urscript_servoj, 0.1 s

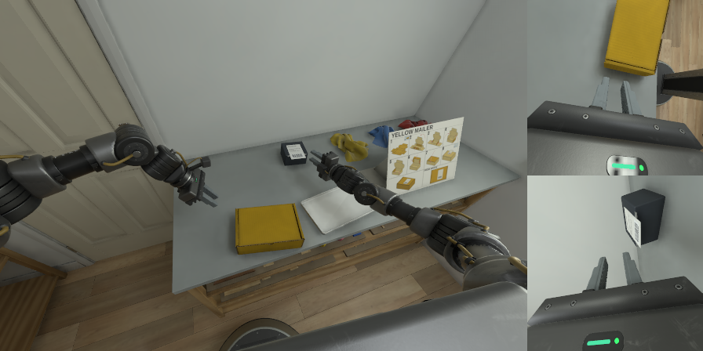R joints 32 47 -51 83 8 -6 -30, 714 -356 975, 95 28 -16, -17 1 -99, 28. L joints 83 28 -89 94 -62 8 62, 535 76 1002, -4 -50 -87, -100 8 0, 22. Torso joints 822. Base. Head -11 46. Camera 129 -16 1519, 68 -13 -72, -19 -98 0
servoj([0.5626, 0.8146, -0.8856, 1.4427, 0.1382, -0.1123, -0.5228]) # right
rq_move(190) # right
servoj([1.4432, 0.4963, -1.5551, 1.6476, -1.0782, 0.1403, 1.0743]) # left
rq_move(203) # left
set_torso([0.822])
set_base([0.000, 0.000, 0.0000])
set_head([-0.1948, 0.8066])

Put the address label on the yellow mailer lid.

servoj([0.6128, 0.7256, -0.8994, 1.2828, 0.1239, -0.0441, -0.5459]) # right
servoj([1.4430, 0.4976, -1.5544, 1.6512, -1.0780, 0.1395, 1.0757]) # left
